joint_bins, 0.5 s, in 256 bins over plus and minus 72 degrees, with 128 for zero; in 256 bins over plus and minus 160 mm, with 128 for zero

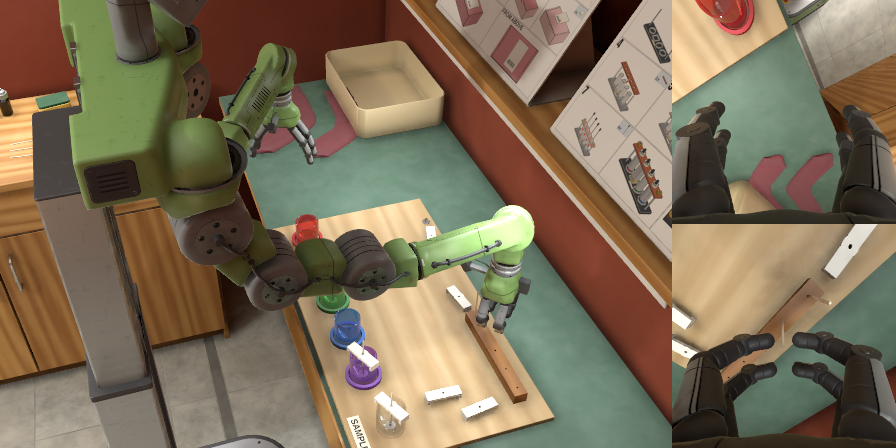R joints -5 31 30 32 143 113 103, 638 -145 89, 0 1 -100, 71 70 1, 17, tips 18 -16 130, 18 16 131, -18 16 131, -18 -16 130. L joints 47 -26 80 57 123 145 46, 345 474 162, 0 0 -100, -87 50 0, 126, tips 18 74 147, 18 -74 146, -18 -74 147, -18 74 147. Torso joints 831. Base. Camera 13 -1109 1301, 21 73 -65, 96 -30 -2

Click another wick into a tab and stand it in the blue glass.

128 128 128 128 128 128 128 0 128 132 128 128 122 128 128 122 128 128 134 128 128 128 128 128 128 128 128 255 128 128 128 128 128 128 128 128 128 128 128 128 128 128 128 128
